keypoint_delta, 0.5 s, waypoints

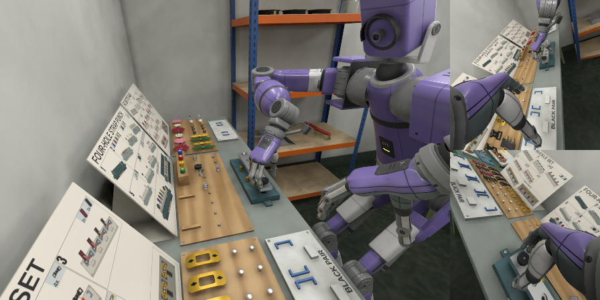R 112 416 611, 0 100 0, -73 0 -68, 61, tips 14 -1 124, 24 75 125, 7 75 125, -10 40 66. L 227 292 295, 0 100 1, 75 1 -66, 96, tips 15 12 123, 21 -106 124, 4 -106 125, -13 -107 122. Base. Camera 478, -1 45 89, 100 3 0

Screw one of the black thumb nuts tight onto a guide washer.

R500500501486499486514499513t501519501i500499500m500499500r500501500 L500499500 B500500500
